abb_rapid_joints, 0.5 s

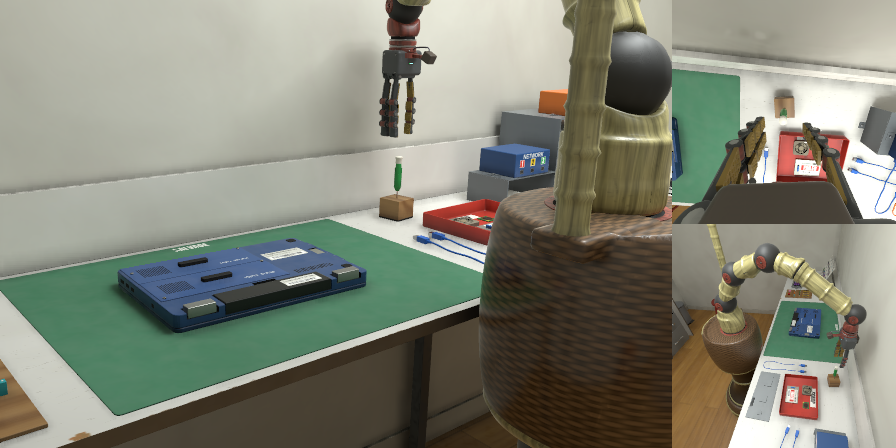R joints 18 33 22 65 0 60 -26, 710 -217 223, -1 0 -100, 14 -99 0, 60. Torso joints 260. Base. Camera -498 965 448, 74 -61 -27, -63 -78 2
MoveAbsJ [17.8,33.1,21.6,64.8,0.0,60.5,-25.8], vmax, fine, tool0;
g_MoveTo 60.2;
Set_torso [260.4];
Set_base [0.0,0.0,0.0];

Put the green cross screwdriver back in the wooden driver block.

Stop;
